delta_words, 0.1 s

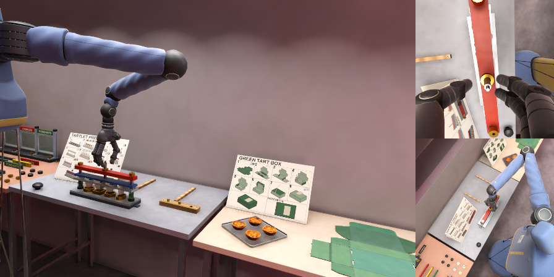R -494 419 1510, -3 100 2, -53 0 -85, 46, tips 0 -36 177, 15 32 178, -15 32 179. Base. Camera 1419, 1 17 99, 100 -7 0

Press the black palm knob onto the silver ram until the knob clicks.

R left 4 up 28 away 1 open 15t500494500i500509500m500509499 B500500500
